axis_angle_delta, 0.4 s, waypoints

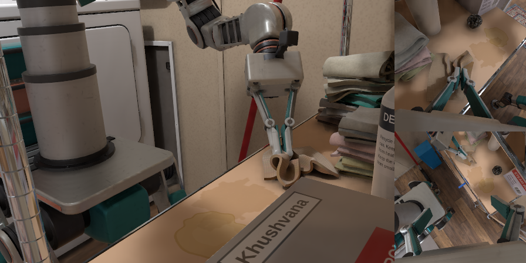R 396 -129 911, 16 29 -94, 92 -39 3, 144. L 555 81 658, 42 -53 -74, -79 -61 0, 4. Camera 821 -441 903, -62 71 -34, 77 64 -6

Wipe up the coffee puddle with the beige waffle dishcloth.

right position: 0.0 0.0 0.0; gripper: 14.4
left position: -0.1 -0.1 0.2; rotation: -0.01 0.19 0.98 0.1; gripper: 4.7
